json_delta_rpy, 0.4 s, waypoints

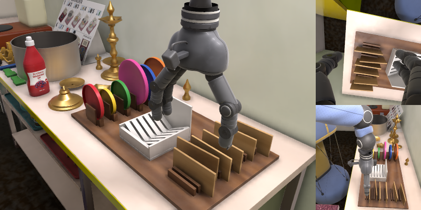R 730 -196 178, -1 -1 -100, -60 80 0, 125, tips 0 -74 177, 15 74 179, -15 74 178. Camera 580 -655 471, 16 87 -47, 98 -18 0

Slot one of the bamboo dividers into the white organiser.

{"arm": {"position": {"x": 7.7, "y": 8.3, "z": -66.1}, "rotation": {"roll": 0.5, "pitch": -0.3, "yaw": 1.0}, "grip": 0.86, "thumb": {"thumb_x": 0.0, "thumb_y": -3.3, "thumb_z": -0.2}, "index": {"index_x": 0.0, "index_y": 1.4, "index_z": -1.1}, "middle": {"middle_x": 0.0, "middle_y": 2.1, "middle_z": -0.4}}}
